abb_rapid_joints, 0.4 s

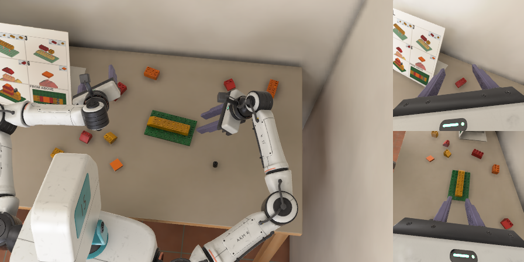R joints 96 45 -85 71 -57 83 -62, 556 -179 99, 1 59 -81, 100 -2 0, 42. L joints 97 27 -74 110 -137 114 106, 573 164 211, 77 33 -55, 55 -79 28, 86. Torso joints 205. Base. Camera -165 -304 1520, 43 9 -90, 24 -97 2
T_ROB_R: MoveAbsJ [95.8,45.0,-84.8,71.4,-57.0,82.8,-61.6], vmax, fine, tool0;
T_ROB_R: g_MoveTo 42.2;
T_ROB_L: MoveAbsJ [97.0,26.8,-74.3,109.5,-137.3,113.9,106.5], vmax, fine, tool0;
T_ROB_L: g_MoveTo 85.8;
Set_torso [204.6];
Set_base [0.0,0.0,0.0];

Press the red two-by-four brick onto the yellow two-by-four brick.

T_ROB_R: MoveAbsJ [95.9,45.0,-84.8,71.3,-57.0,83.0,-61.6], vmax, fine, tool0;
T_ROB_L: MoveAbsJ [102.6,7.9,-94.8,71.9,-122.6,109.4,114.9], vmax, fine, tool0;
Set_torso [203.5];
Set_base [0.1,0.1,0.0];
